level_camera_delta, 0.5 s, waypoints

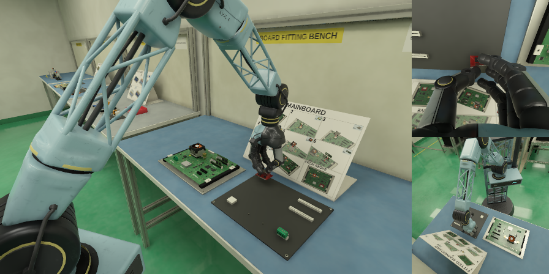R 209 461 727, 0 100 0, -63 0 77, 9, tips 0 -11 175, 30 4 176, 0 21 179, -30 4 176. Base. Camera 527, -2 41 91, 100 5 0

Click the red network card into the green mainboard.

R480483503511519491491t500508497i500500500m500490497r500500500 B500500500
